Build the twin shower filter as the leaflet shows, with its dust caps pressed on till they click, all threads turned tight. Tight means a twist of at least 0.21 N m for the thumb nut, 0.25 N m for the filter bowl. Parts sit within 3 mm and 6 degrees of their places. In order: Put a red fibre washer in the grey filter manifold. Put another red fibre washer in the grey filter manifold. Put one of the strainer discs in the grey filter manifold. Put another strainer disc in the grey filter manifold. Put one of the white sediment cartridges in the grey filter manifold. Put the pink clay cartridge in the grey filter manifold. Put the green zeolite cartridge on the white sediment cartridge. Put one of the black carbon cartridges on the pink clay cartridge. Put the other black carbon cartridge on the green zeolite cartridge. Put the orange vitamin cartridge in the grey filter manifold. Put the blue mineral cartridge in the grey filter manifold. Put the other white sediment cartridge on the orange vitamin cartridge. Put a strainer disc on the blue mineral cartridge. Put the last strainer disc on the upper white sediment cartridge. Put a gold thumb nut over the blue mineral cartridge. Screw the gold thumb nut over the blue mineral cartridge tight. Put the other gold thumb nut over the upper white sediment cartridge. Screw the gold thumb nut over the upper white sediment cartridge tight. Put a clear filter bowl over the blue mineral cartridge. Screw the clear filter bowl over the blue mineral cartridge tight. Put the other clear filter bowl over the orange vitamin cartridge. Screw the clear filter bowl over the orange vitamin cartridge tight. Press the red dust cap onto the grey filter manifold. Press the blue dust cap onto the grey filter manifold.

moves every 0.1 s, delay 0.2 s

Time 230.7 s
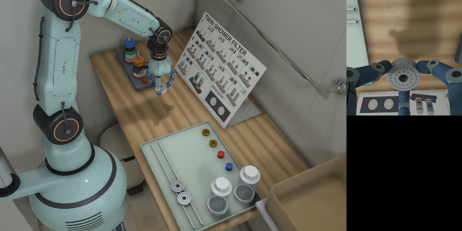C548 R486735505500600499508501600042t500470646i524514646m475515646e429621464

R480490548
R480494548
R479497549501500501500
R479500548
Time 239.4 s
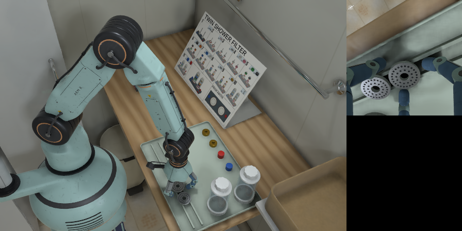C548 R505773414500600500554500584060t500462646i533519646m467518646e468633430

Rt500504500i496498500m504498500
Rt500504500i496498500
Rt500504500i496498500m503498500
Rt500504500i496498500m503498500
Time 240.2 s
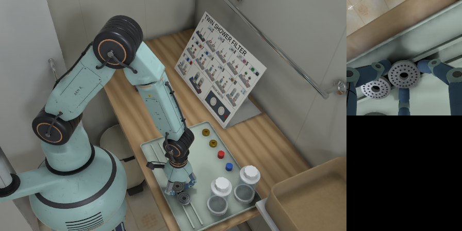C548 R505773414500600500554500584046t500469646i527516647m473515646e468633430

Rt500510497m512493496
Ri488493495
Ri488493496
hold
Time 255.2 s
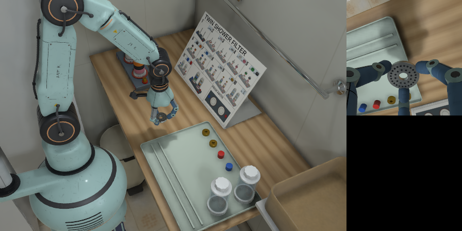C548 R488742473500600499539501592041t500470646i524514646m474514646e428619454

R488478548501493501500
R488480548501493501500
R487482550501493501500
R486485551501494500500t500510496i489493495m511493496
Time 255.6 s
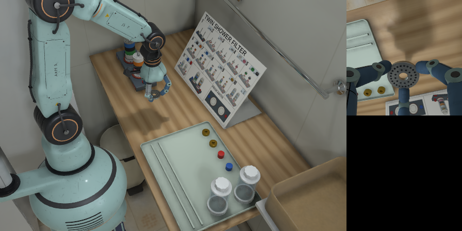C548 R481733494500600499529501596041t500470646i524514646m474514646e423618456

R486489551501494500500
R486493552501494501500
R486496552501494501500
R486500552501494500500
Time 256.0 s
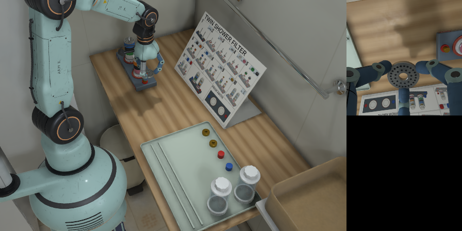C548 R475727516500600499520501598041t500471646i523514646m474514646e423620462

R487503552501495500500
R487506551501495501500
R487509550501495501500
R488510545501497500500
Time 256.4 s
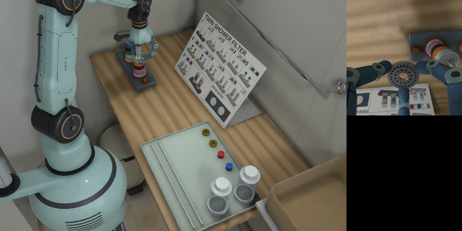C548 R469728535500600499513501599041t500471646i523514646m474514646e425624471

R489511538501498500500i490492496
R493510528
R496508518
R498504508
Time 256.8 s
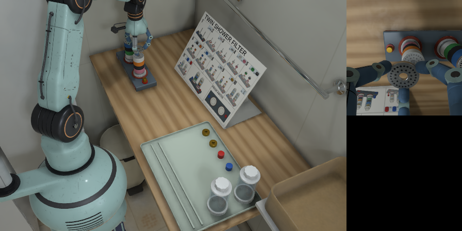C548 R463732553499600499509501600041t500471646i524513646m474514646e428631483

hold
hold
R501504500
R501509500
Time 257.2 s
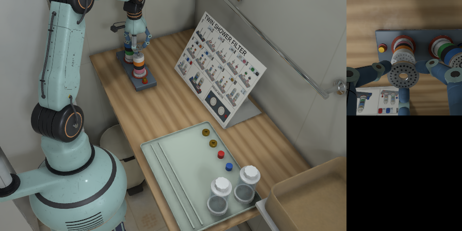C548 R463734557499600500509500600041t500471646i524513646m474514646e428633486

R500510500
R500509500
R500511500
R500513500
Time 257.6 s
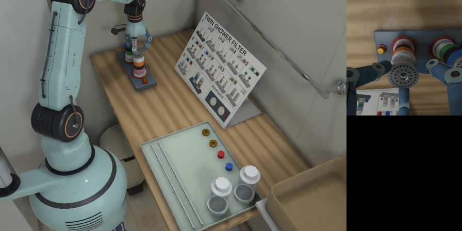C548 R463737557499600500509500600041t500471646i524513646m474514646e429634487

R500512500
R500509500
R500505500
hold
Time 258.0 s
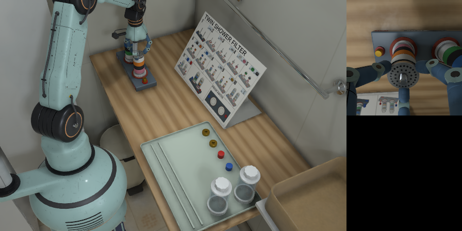C548 R463743557499600500509500600041t500471646i524513646m474514646e430636490

hold
Rt500508498i492495497m508494497
Rt500503499i497498499m503498499
Rt500499500i501501500m499501500
Rt500497500i503502500m497502500
Rt500495500i504502500m496502500
hold
Rt500498500i504503500
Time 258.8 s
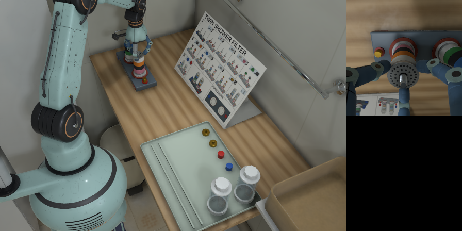C548 R463743557499600500509500600045t500469646i526514646m473516646e430636490

Rt500499500i503503500m498501500
R500498500i503502500
R500492500t500499501m499501501
R500486499
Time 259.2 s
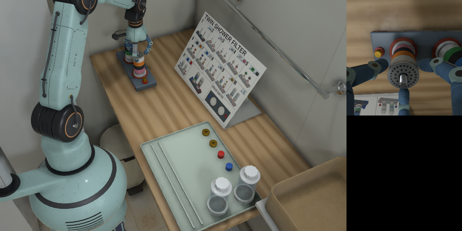C548 R463743557499600500509500600054t500465646i530517646m470517646e430636490

R502482494500499500500
R505481488499498500500i500501500
R510478477499495500500
R516478467500492500500
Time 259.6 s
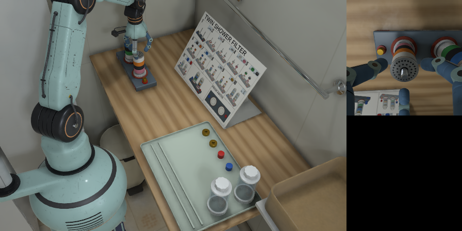C548 R463738556499600500508500600056t500464647i531518646m469518647e429634487

R524484460500489500500
R528494458500487500500
R531505460499486499500
R533514462499485499500
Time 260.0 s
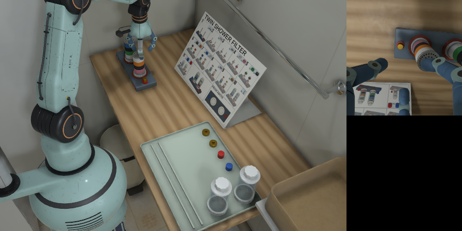C548 R470729543499600500497500600056t500464647i531518646m469518647e428627477

R534520465499485500500
R534522465499484500500
R534523466500483499500
R533523466500483499500
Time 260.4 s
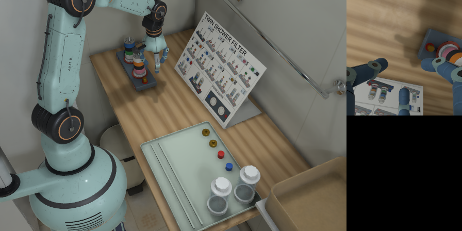C548 R485734526499600500475500597056t500464647i531518646m469518647e433626473

R533523467499483499500
R532523467499483499500
R533522466500483499500
R533522465500483499500
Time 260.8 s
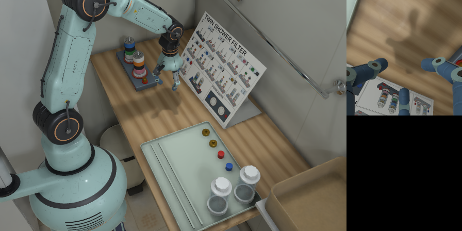C548 R499744511499600500451500587056t500464647i531518646m469518647e443629472

R533521464500484499500
R533520464499485499500
R533519463499486499500
R532518464500488499500
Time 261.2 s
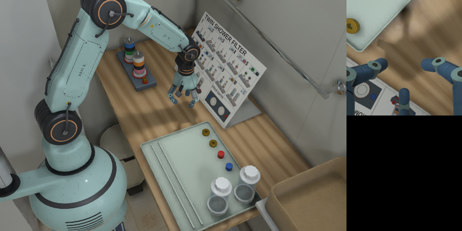C548 R516755494500600500429499570056t500464647i531518646m469518647e458635469

R528516467500490500500
R524514472500493500500
R517511480499496499500
R511507487
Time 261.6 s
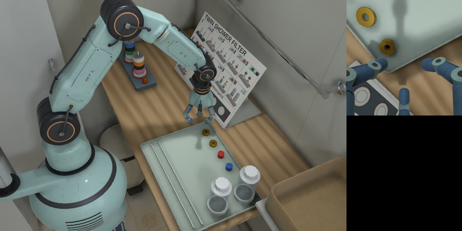C548 R529762480499600501418499557056t500464647i531518646m469518647e469641464

R505503494
R502501498500500500500
hold
hold
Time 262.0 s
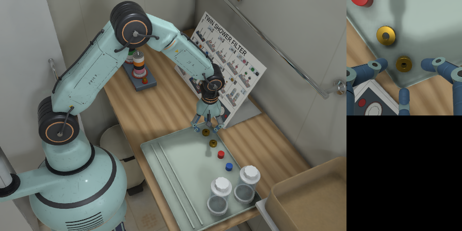C548 R533765475500600500417500555056t500464647i531518646m469518647e472642463

hold
hold
R500505500t500506500i497498501m505497500
R500510500
R500513501t500506500i496497501
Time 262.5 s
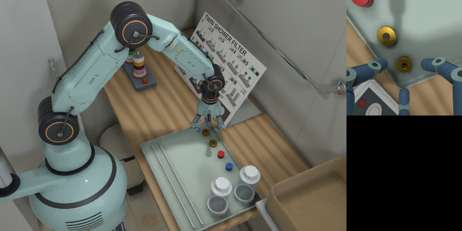C548 R533766475500600500417500555055t500465647i531518646m469518647e472643463

R500513501i496497500m503498500
R500511500t500506498i493496498m507496498
R500510500t500501500i498499500m501499500
hold
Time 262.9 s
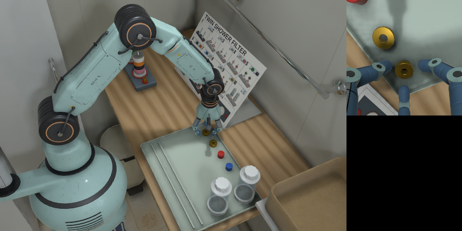C548 R534771475500600500417500555044t500471647i527515647m474515647e474645463

hold
R500500500
Rt500499500
Rt500506500i495497500m505498500
hold
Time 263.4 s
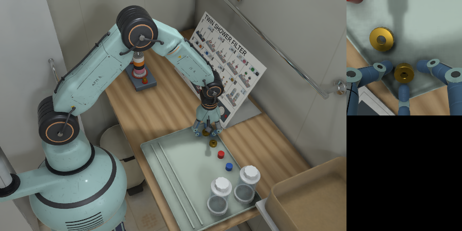C548 R533773475500600500417500555041t500472647i525515647m475514647e475646464

Ri495497500
Rt500506500i494497500m505497500
Rt500506500i495497500m504497500
Rt500506500i494497500m504497500
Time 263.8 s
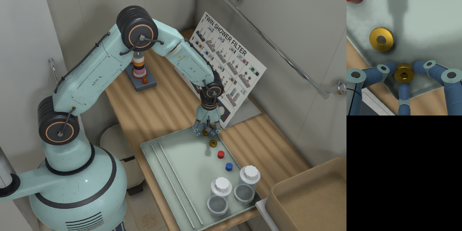C548 R533773475500600500417500555031t500477647i521512647m480512647e475646464

Rt500504498i495497497m504497498
Rt500509495i487492493m512493494
Rt500515492i481487488m520489489
Rt500517491i479487487m522489487
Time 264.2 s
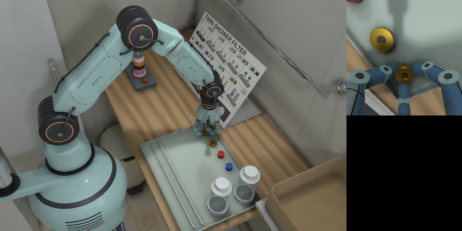C548 R533773475500600500417500555025t500480647i518511647m481510647e475646464

Rt500516492i480487488m521489488
hold
hold
R500494500
